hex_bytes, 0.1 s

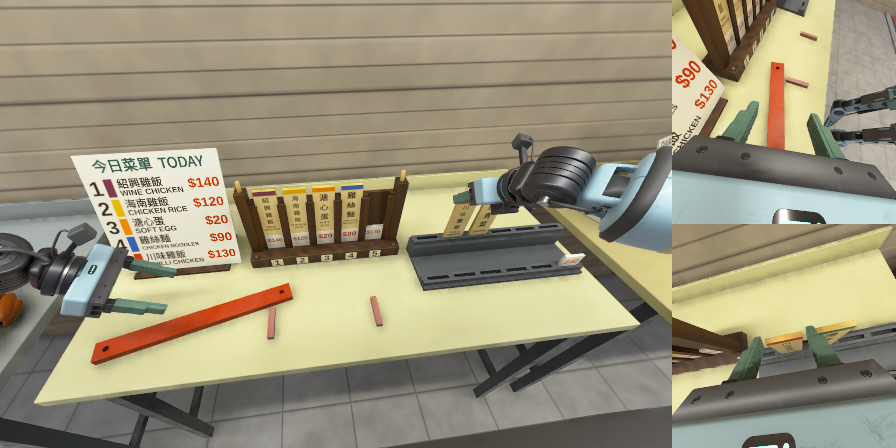R 315 368 468, -8 72 69, 99 0 11, 60. L -325 425 262, 77 61 18, 22 0 -98, 69. Base. Head -7 44. Camera 1366, 0 69 72, 100 0 0

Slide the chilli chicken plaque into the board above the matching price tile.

7EB7FC82C80080080074E800800800800800800609800800800800800
